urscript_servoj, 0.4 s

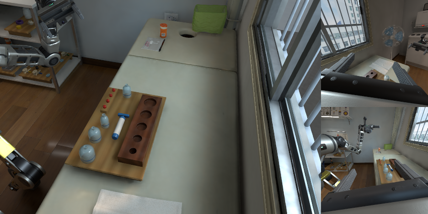R joints 42 26 -10 98 -61 87 -61, 425 -90 980, -17 98 -7, 95 18 25, 110. L joints 10 57 60 122 -74 80 -26, 345 378 1115, 85 -53 -7, -52 -79 -33, 110. Torso joints 243. Base. Camera 959 -212 1510, -28 66 -69, 90 43 5
servoj([0.7312, 0.4476, -0.1741, 1.7069, -1.0704, 1.5269, -1.0563]) # right
rq_move(0) # right
servoj([0.1719, 0.9983, 1.0443, 2.1278, -1.2901, 1.3876, -0.4458]) # left
rq_move(0) # left
set_torso([0.243])
set_base([0.000, 0.000, 0.0000])

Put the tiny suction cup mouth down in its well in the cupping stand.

servoj([0.7312, 0.4469, -0.1744, 1.7055, -1.0706, 1.5271, -1.0573]) # right
servoj([0.1718, 0.9986, 1.0428, 2.1272, -1.2908, 1.3866, -0.4464]) # left
set_base([0.017, 0.000, 0.0000])
